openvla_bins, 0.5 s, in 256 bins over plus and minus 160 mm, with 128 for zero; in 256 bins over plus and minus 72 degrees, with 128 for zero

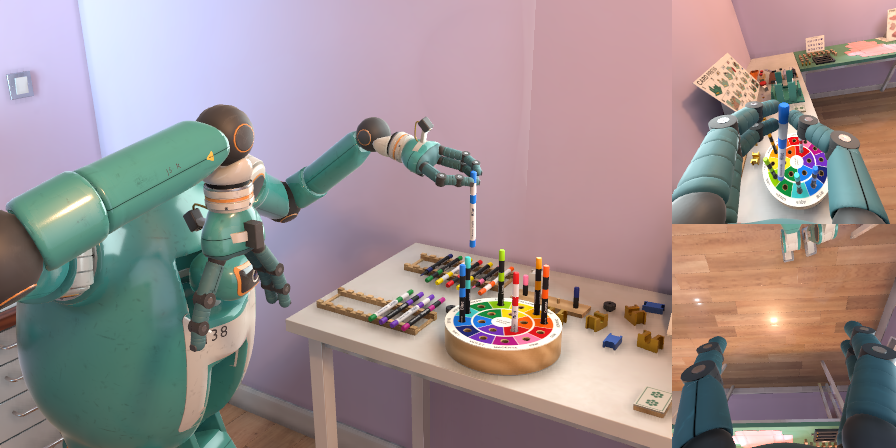R -122 117 987, 4 94 33, 60 -29 75, 126, tips 0 -75 146, 12 74 147, -12 74 147. L 259 -88 1494, 78 42 -48, -63 45 -63, 7, tips 0 12 145, 12 -12 147, -12 -12 146. Base. Camera 764, -5 -94 -33

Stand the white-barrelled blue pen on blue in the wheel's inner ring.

128 128 128 128 128 128 255 128 128 128 128 128 128 128 128 128 138 176 118 111 126 131 0 128 128 128 128 128 128 128 128 128 128 128 128
